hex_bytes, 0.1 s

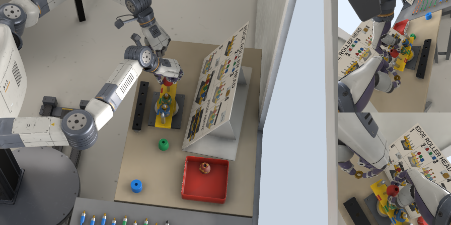R -18 1636 1184, 0 100 0, 95 0 32, 31, tips 15 23 124, 24 69 125, 6 69 126, -10 42 56, -22 42 51. L -64 1631 1283, 0 100 0, -64 0 77, 6, tips 15 -32 124, 16 -60 125, 7 -45 63, -10 -43 56, -22 -42 51. Base. Camera 1768, -1 84 54, 100 1 0

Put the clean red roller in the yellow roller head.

800800800800800800D32800800800800800800800800800800800800800800800800800800800800800FFF800800800800800800800800800800800800800800800800800800
